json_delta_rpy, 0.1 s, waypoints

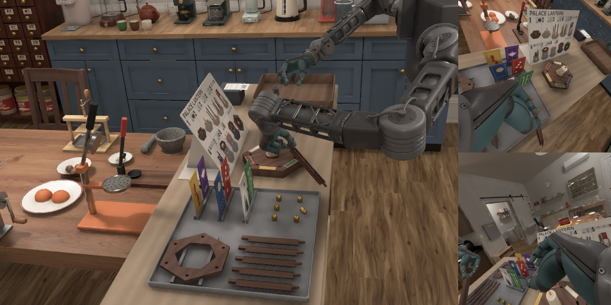R 446 -162 309, 6 86 -50, 98 3 18, 28, tips 15 25 124, 23 68 125, 6 68 125, -10 40 66. L 456 237 267, -68 -37 -63, -73 38 57, 1, tips 15 -35 124, 16 -58 125, 6 -45 63, -10 -43 56. Base. Camera 434 1578 988, 13 -87 -48, -99 -11 -7

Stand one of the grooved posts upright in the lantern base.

{"right": {"position": {"x": -1.3, "y": 14.9, "z": 0.7}, "rotation": {"roll": 5.0, "pitch": 1.5, "yaw": 0.0}, "grip": 0.30, "thumb": {"thumb_x": 0.1, "thumb_y": -0.2, "thumb_z": 0.1}, "index": {"index_x": 0.0, "index_y": 0.1, "index_z": 0.0}, "middle": {"middle_x": 0.0, "middle_y": 0.1, "middle_z": 0.1}, "ring": {"ring_x": 0.0, "ring_y": 0.0, "ring_z": -0.7}}, "left": {"position": {"x": -0.4, "y": -6.0, "z": 5.0}, "rotation": {"roll": 0.1, "pitch": 2.6, "yaw": 5.7}, "grip": 0.00, "thumb": {"thumb_x": 1.1, "thumb_y": -6.7, "thumb_z": -2.2}, "index": {"index_x": 1.0, "index_y": 6.8, "index_z": -2.1}, "middle": {"middle_x": -0.1, "middle_y": 0.7, "middle_z": 0.4}, "ring": {"ring_x": -0.2, "ring_y": -0.1, "ring_z": 0.6}}, "base": {"forward": 0.0, "left": -0.1, "turn_left": 0.0}}
